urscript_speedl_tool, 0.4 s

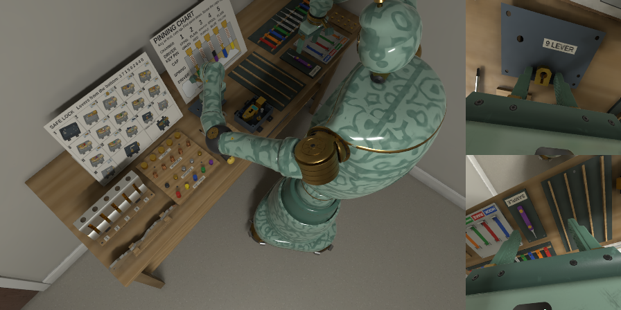R 338 903 960, 0 100 0, -75 0 -66, 83. L -40 1063 756, 0 100 0, 62 0 79, 38. Base. Camera 1950, 4 89 45, 100 -4 0

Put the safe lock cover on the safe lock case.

speedl(in_tool([0.000, 0.000, 0.000, 0.00, 0.00, 0.00]), a=5) # right
rq_move(63) # right
speedl(in_tool([0.000, 0.002, 0.001, 0.00, 0.00, 0.01]), a=5) # left
rq_move(254) # left
set_base([0.000, 0.000, 0.000])
